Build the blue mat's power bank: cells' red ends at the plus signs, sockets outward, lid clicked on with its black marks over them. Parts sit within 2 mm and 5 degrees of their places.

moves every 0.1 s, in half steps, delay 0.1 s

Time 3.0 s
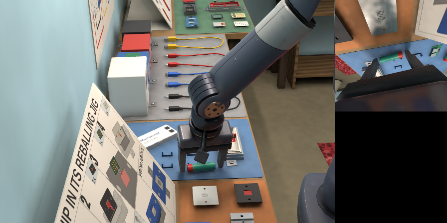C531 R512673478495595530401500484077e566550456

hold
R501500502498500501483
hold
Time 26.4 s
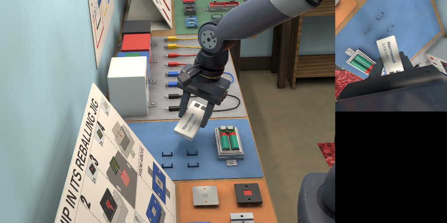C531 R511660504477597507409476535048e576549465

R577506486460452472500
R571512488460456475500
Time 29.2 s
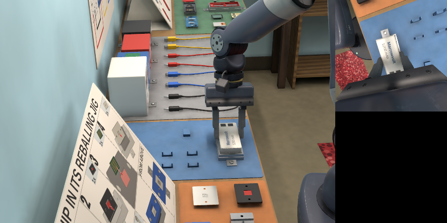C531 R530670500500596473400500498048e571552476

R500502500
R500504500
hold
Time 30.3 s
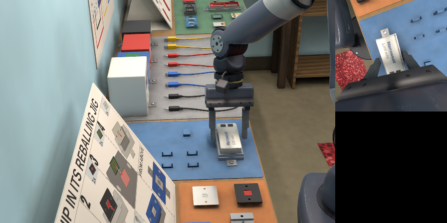C531 R530670500501596473400500497065e570552476

R505448511504502502500
R509432513511502505500
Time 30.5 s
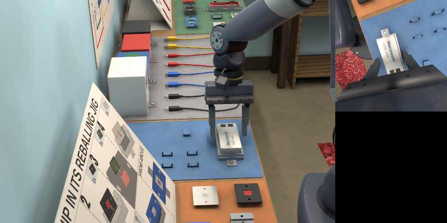C531 R530667501500596473400500497065e572551475

R514428509519502509500
R518432504524500512500
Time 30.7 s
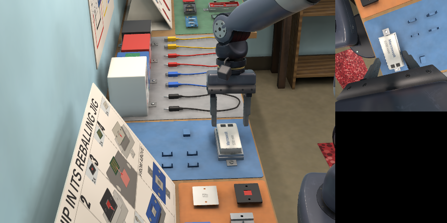C531 R531660503499597477400498498065e577549470

R517442500523500511500
R514454499519502509500
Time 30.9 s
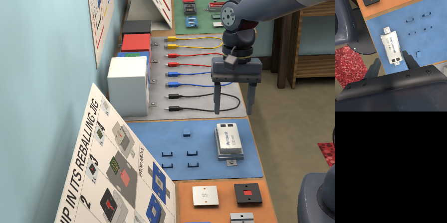C531 R533652503494599486400494498065e585547462

R508474501512502506500
R503490500
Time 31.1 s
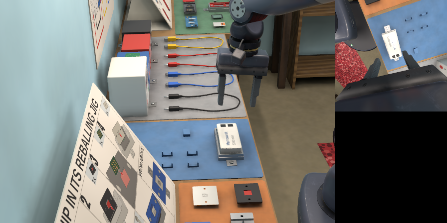C531 R534647503490599493400490498065e591546456

hold
hold
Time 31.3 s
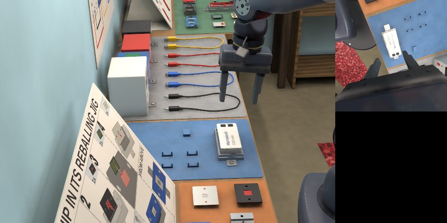C531 R535646503489599495401489498065e593546454

hold
hold
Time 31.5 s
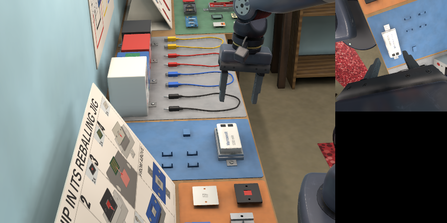C531 R535646503489599495401489498065e593546454

hold
hold
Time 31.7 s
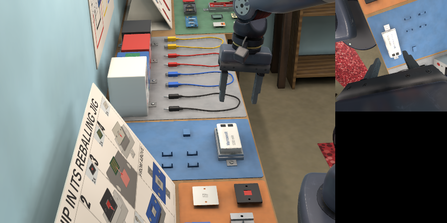C531 R535646503489599495401489498065e593546455

hold
hold
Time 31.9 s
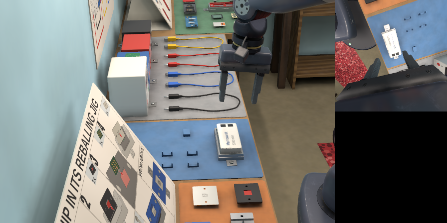C531 R535646503489599495401489498065e593546455

hold
hold
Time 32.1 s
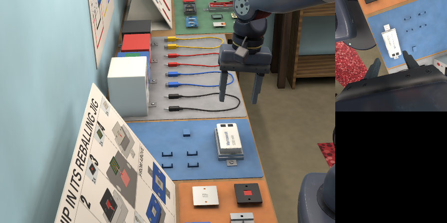C531 R535646503489599495401489498065e593546455

done
